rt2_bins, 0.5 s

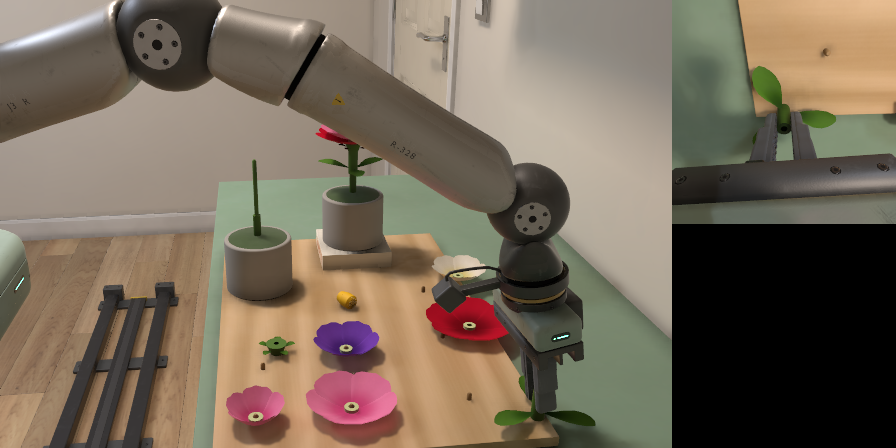R 747 -151 823, 17 1 -99, -7 100 0, 14. Base. Camera 455 -760 1275, 11 92 -37, 99 -12 0

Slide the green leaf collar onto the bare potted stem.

0 113 146 168 128 128 128 228 128 128 128
